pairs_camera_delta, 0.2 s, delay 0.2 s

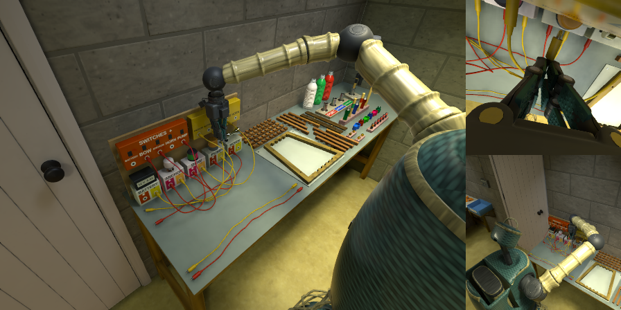R -54 -85 980, 5 82 57, 74 -42 53, 5. Camera 762, 1 -78 -63

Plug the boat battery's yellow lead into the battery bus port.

position x=-2 y=-1 z=+1 rotation rx=+0.0 ry=+0.1 rz=+0.1 grip=-5
